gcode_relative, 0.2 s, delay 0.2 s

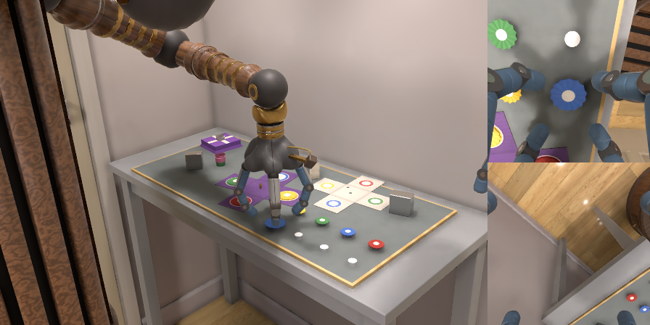R 482 -573 242, 0 0 -100, 0 100 0, 195, tips 0 -110 179, 109 0 179, 0 109 179, -109 0 179. L 434 -27 59, 0 0 -100, -65 -76 0, 77, tips 0 48 179, 49 0 179, 0 -49 179, -49 0 179. Camera -241 -773 598, 57 72 -39, 76 -64 -7

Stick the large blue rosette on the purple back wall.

T1 G91 G1 X0.1 Y0.1 Z0.0
T2 G91 G1 X0.1 Y-0.4 Z-10.8 A0.0 B0.0 C0.0 S45.2
T2 M100 (thumb) 0.0 -6.8 0.1
T2 M100 (index) -5.9 0.0 0.2
T2 M100 (middle) 0.0 5.3 0.1
T2 M100 (ring) 5.9 0.0 0.2
